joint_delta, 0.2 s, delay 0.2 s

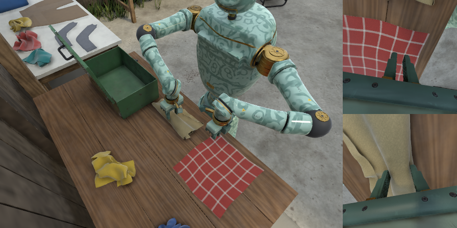R joints 108 5 -113 92 -107 80 -28, 461 20 41, 0 0 -100, 100 -2 0, 44. L joints 99 65 -88 125 125 -110 6, 418 276 119, 0 0 -100, -100 0 0, 14. Torso joints 254. Base. Camera 826 496 863, -36 -47 -81, -78 62 -2

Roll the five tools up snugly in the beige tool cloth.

R508503504507503505501495 B500500500
